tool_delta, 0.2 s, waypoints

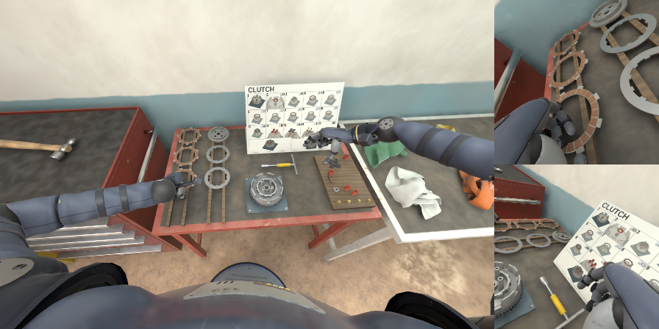R 250 507 413, -35 93 -11, -62 -14 77, 54, tips 15 0 124, 15 94 125, 6 44 74, -10 40 66, -21 39 60. L -265 664 341, 0 100 0, 31 0 -95, 15, tips 17 -26 106, 17 -69 108, 6 -44 74, -10 -41 66, -21 -39 59. Base. Camera 1475, 0 82 58, 100 0 0

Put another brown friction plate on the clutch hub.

R500500500500500500499t500500500m500499499r500500500l501500500 L500501502501500500500t500501500i500500500m500500501r500500500l499500499 B500500500
